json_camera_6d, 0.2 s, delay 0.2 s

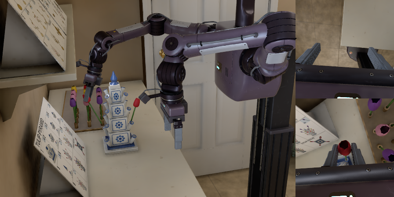R -284 0 1677, -27 95 18, 13 -15 98, 29. L 78 116 1121, 5 92 40, -21 -38 90, 110. Base. Camera 852, -5 -92 -40
{"right": {"position": [-0.284, 0.000, 1.677], "rotation": [-0.954, -0.287, 0.081, 0.128, -0.149, 0.980], "gripper": 0.029}, "left": {"position": [0.078, 0.116, 1.121], "rotation": [-0.977, 0.125, -0.174, -0.209, -0.380, 0.901], "gripper": 0.110}, "base": [0.000, 0.000, 0.000]}

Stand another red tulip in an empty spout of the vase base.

{"right": {"position": [-0.276, 0.012, 1.679], "rotation": [-0.954, -0.288, 0.081, 0.128, -0.149, 0.980], "gripper": 0.026}, "left": {"position": [0.078, 0.116, 1.121], "rotation": [-0.977, 0.126, -0.174, -0.210, -0.379, 0.901], "gripper": 0.110}, "base": [0.000, 0.000, 0.000]}
